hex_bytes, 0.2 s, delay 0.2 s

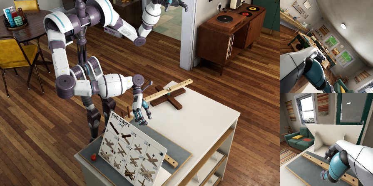R -24 1186 1175, 43 82 -38, -51 -12 -85, 44, tips 21 26 153, 34 90 155, 10 91 154. L 219 768 1869, 2 12 -99, -100 2 -2, 119, tips 21 14 152, 30 -130 154, 6 -130 154. Base. Camera 1329, -4 64 77, 100 6 0

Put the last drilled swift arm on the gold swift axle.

81190F93780E563938A00800800800800800800800800800800800800800800800000800800800800800800800800800800800800
